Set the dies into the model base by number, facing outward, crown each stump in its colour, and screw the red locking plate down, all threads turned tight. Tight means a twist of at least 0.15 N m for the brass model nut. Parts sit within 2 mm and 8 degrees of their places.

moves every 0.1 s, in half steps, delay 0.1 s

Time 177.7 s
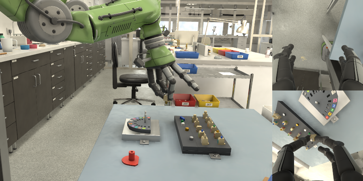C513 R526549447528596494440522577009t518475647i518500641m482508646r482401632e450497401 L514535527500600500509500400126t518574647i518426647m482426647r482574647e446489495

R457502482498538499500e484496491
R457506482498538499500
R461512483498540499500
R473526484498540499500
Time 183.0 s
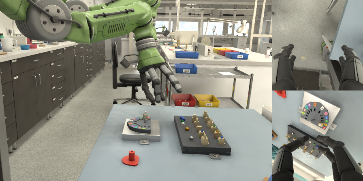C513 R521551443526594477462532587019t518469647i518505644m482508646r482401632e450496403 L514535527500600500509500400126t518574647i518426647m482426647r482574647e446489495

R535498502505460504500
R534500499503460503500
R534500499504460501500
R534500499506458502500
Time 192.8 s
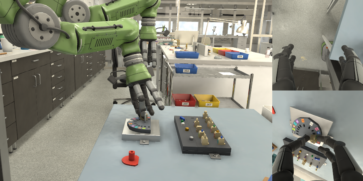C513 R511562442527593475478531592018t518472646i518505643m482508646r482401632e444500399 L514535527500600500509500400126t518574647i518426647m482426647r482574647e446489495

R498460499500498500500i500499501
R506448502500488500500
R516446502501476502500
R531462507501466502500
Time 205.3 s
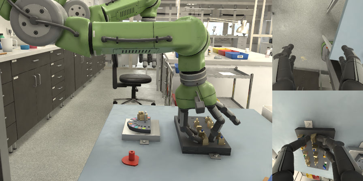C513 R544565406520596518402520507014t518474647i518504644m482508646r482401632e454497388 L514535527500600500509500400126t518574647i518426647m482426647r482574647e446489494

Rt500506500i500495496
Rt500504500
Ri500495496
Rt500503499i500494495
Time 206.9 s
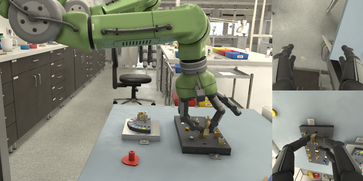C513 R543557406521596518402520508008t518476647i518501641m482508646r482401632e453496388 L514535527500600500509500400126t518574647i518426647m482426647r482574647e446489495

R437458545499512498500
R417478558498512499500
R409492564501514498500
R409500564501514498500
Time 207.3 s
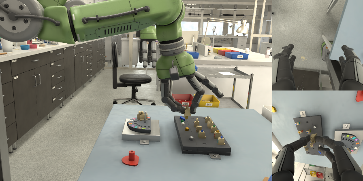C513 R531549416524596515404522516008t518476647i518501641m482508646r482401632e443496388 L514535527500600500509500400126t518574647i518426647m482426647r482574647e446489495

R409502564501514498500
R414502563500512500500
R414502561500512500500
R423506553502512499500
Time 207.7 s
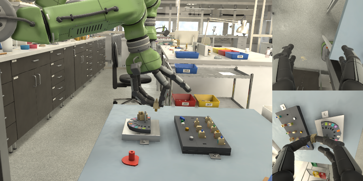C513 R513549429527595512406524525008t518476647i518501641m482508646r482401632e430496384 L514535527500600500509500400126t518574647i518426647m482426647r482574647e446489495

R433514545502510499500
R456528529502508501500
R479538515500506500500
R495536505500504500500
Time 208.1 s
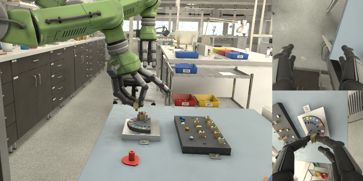C513 R502553437529595510409525532008t518476647i518501641m482508646r482401632e426497379 L514535527500600500509500400126t518574647i518426647m482426647r482574647e446489495

R498528499
R498514499
hold
hold
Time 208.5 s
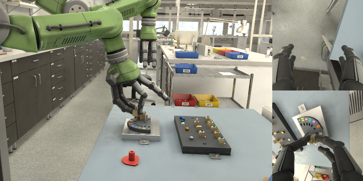C513 R502558437529595510409525533008t518476647i518501641m482508646r482401632e426499379 L514535527500600500509500400126t518574647i518426647m482426647r482574647e446489495

hold
hold
hold
hold
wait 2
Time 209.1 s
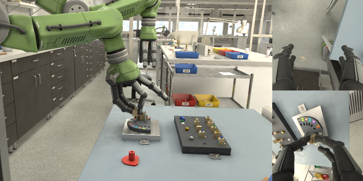C513 R502558437529595510409525533008t518476647i518501641m482508646r482401632e426499379 L514535527500600500509500400126t518574647i518426647m482426647r482574647e446489495

R498500499501502498500
R498506499501506496500
R498508499499506496500
R498508499
R498504499
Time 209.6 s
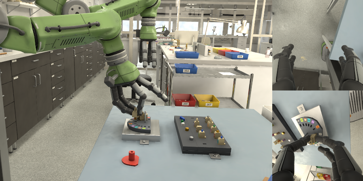C513 R502559437531595509410526536008t518476647i518501641m482508646r482401632e426499379 L514535527500600500509500400126t518574647i518426647m482426647r482574647e446489495

R499504498
R499506498501500498500
R498508499
R498506501499500496500
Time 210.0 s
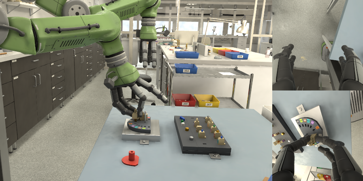C513 R502560437532594508411527536008t518476647i518501641m482508646r482401632e426499379 L514535527500600500509500400126t518574647i518426647m482426647r482574647e446489495

R496506501498500493500
R496506499498500491500
R496504499498500493500t500501500i500497499
R496502499t500502500i500496499
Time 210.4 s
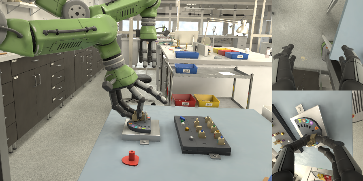C513 R501562438536593507412531535008t518476647i518501641m482508646r482401632e425500378 L514535527500600500509500400126t518574647i518426647m482426647r482574647e446489495

Rt500503499i500495498
Rt500506499i500493497
Rt500508498i500492496
Rt500509497i500491495
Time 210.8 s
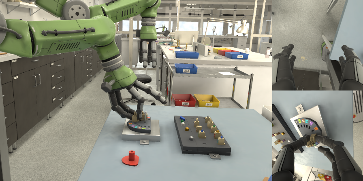C513 R501562438537593507412532535009t518475647i518501641m482508646r482401632e425500377 L514535527500600500509500400126t518574647i518426647m482426647r482574647e446489495

Rt500495498i500498501
Rt500489498i500500502
Rt500486498i500501503
Rt500488500i500506504
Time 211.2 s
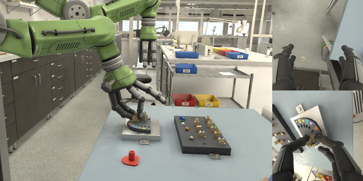C513 R501562438537593507412532535013t518471646i518500642m482508646r482401632e425500377 L514535527500600500509500400126t518574647i518426647m482426647r482574647e446489495

Rt500499501i500508503
Rt500501503i500504501
Ri500501499
R501500498i500498497
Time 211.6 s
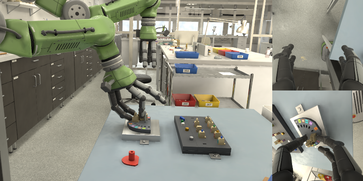C513 R501562438537593507412533535023t518466646i518505645m482508646r482401632e425500377 L514535527500600500509500400126t518574647i518426647m482426647r482574647e446489495

Rt500500501i500498498
Rt500500501
Rt500500502i500500501
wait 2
R498480499e500488500
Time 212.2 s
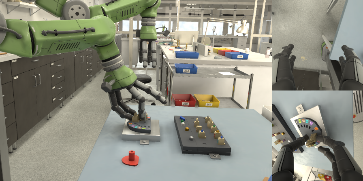C513 R501562437537593507412533535020t518468649i518504644m482508646r482401632e425500377 L514535527500600500509500400126t518574647i518426647m482426647r482574647e446489495

R502458499
R518442495499494502500
R539442486501488504500
R571462478503484505500
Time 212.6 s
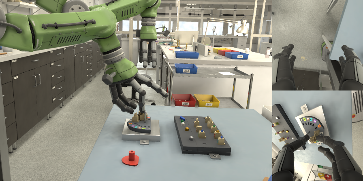C513 R502556437536593507412532534017t518471649i518504644m482508646r482401632e425498378 L514535527500600500509500400126t518574647i518426647m482426647r482574647e446489495

R593486472502482507500
R607500468500480508500
R611500469500480508500
R607500468500482506500
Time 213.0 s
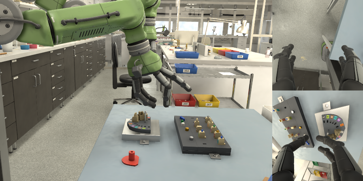C513 R520551432530595513406527523020t518468650i518504644m482508646r482401632e434497386 L514535527500600500509500400126t518574647i518426647m482426647r482574647e446489495

R600504470502482507500
R580520475500482506500
R557538481501486504500
R528550489499492502500
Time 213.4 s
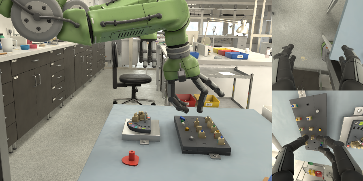C513 R541553427522596517403521510020t518468650i518504644m482508646r482401632e453495392 L514535527500600500509500400126t518574647i518426647m482426647r482574647e446489495

R508550494500496500500
R496540499
R496528499
hold
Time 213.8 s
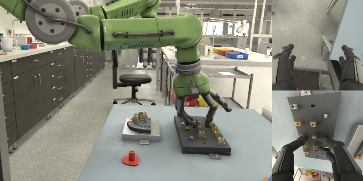C513 R544563425520596518402519506020t518468650i518504644m482508646r482401632e458497393 L514535527500600500509500400126t518574647i518426647m482426647r482574647e446489494

R498504499
hold
hold
Rt500506497i500495496
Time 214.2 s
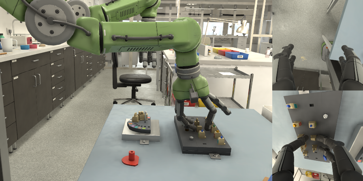C513 R544565425520596518402520506020t518468650i518504644m482508646r482401632e458497393 L514535527500600500509500400126t518574647i518426647m482426647r482574647e446489494

Rt500507497
Ri500496497
Rt500504499
Rt500505499i500497498
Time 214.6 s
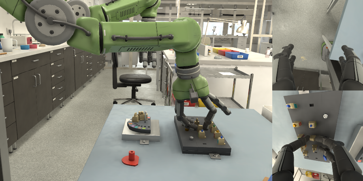C513 R544565425520596518402520506012t518473647i518501641m482508646r482401632e457497393 L514535527500600500509500400126t518574647i518426647m482426647r482574647e446489494

Rt500507498i500495497
Rt500508497i500493496
Rt500509497i500492496
Rt500509497i500491495
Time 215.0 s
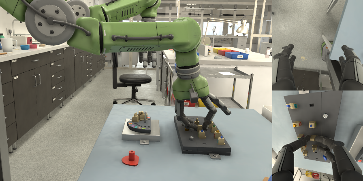C513 R544565425520596518402520506010t518475647i518501641m482508646r482401632e457497393 L514535527500600500509500400126t518574647i518426647m482426647r482574647e446489494

Rt500510497i500489494
hold
hold
R498482499
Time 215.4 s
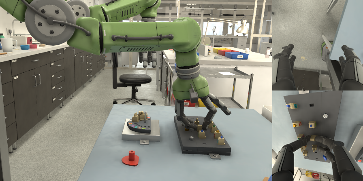C513 R544565425520596518402520506009t518476646i518501641m482508646r482401632e457497393 L514535527500600500509500400126t518574647i518426647m482426647r482574647e446489494

R498464499500498500500
R497448497501490498500
R493442496501480498500
R481444495501470498500
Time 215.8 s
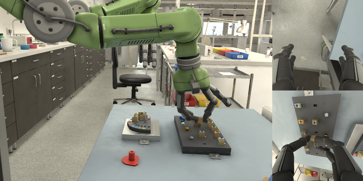C513 R544557425520596519402520502009t518476646i518501641m482508646r482401632e457496393 L514535527500600500509500400126t518574647i518426647m482426647r482574647e446489494

R468452495500462500500
R454472495500460500500
R445486497502460501500
R439498495502460501500e460492489
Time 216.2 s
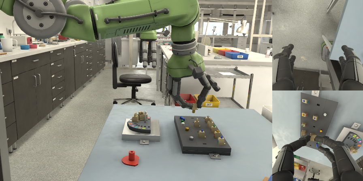C513 R537549425516596524405521477009t518476646i518501641m482508646r482401632e453494391 L514535527500600500509500400126t518574647i518426647m482426647r482574647e446489495

R439498495501460498500
R437500495501462498500
R439500495502462501500
R439500495502460501500
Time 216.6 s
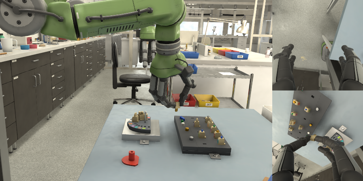C513 R524549424509596528415523452009t518476646i518501641m482508646r482401632e444493389 L514535527500600500509500400126t518574647i518426647m482426647r482574647e446489495

R441500494501460498500
R441500494501462498500
R441500494500460500500
R443504494500460500500
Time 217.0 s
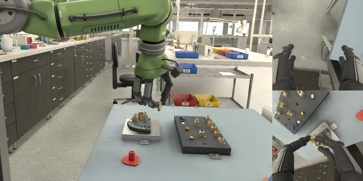C513 R512549423502595530432524430009t518476646i518501641m482508646r482401632e437492387 L514535527500600500509500400126t518574647i518426647m482426647r482574647e446489495

R447512495502460501500
R462528495502462501500
R477538493500466500500
R491538495500476500500
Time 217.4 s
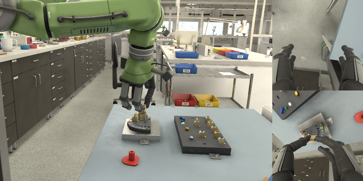C513 R503553422494595530454524414009t518476646i518501641m482508646r482401632e432491386 L514535527500600500509500400126t518574647i518426647m482426647r482574647e446489495

R497528497501484498500
R499514498
R499504498
hold
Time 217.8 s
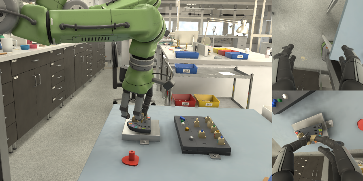C513 R503558422492595530463525410009t518476646i518501641m482508646r482401632e433493386 L514535527500600500509500400126t518574647i518426647m482426647r482574647e446489495

hold
hold
hold
hold
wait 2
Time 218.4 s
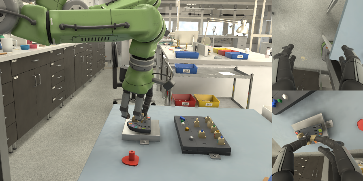C513 R503558422492595530463525410009t518476646i518501641m482508646r482401632e433493386 L514535527500600500509500400126t518574647i518426647m482426647r482574647e446489495

hold
R496504499502502501500
R496508501502504501500
R498510499502504499500
R498506499
R498506499
